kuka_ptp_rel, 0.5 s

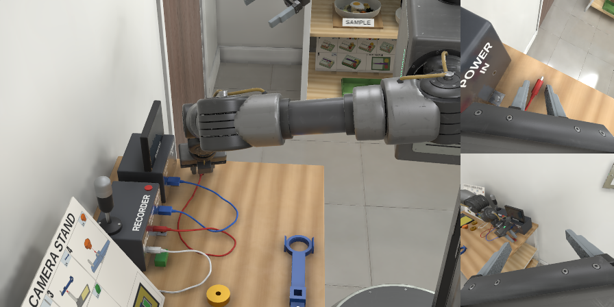R joints -2 69 23 135 -52 -2 -100, 475 -347 314, 73 57 -38, 66 -74 15, 110. L joints 84 8 -120 79 -28 0 -89, 579 -38 17, 16 -49 -86, -95 -31 0, 32. Torso joints 730. Camera 241 1253 1042, 16 -79 -59, -98 -18 -2

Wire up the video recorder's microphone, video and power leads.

R: PTP_REL {A1 -0.04, A2 -0.03, A3 0.05, A4 -0.04, A5 -0.01, A6 0.04, A7 -0.05}
L: PTP_REL {A1 0.09, A2 1.03, A3 -0.12, A4 1.28, A5 0.17, A6 -0.49, A7 -0.20}
